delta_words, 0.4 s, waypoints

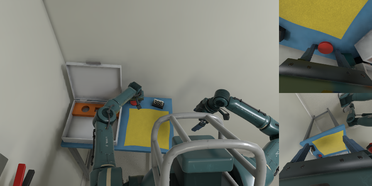R 310 858 523, -29 96 7, -26 -1 -97, 110. L -7 1019 749, -2 96 29, -100 0 -9, 66. Base. Camera 1034, 2 78 63, 100 -3 0

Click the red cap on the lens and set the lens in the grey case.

R right 0 L right 0 tipaway 0 close 55 B500500500
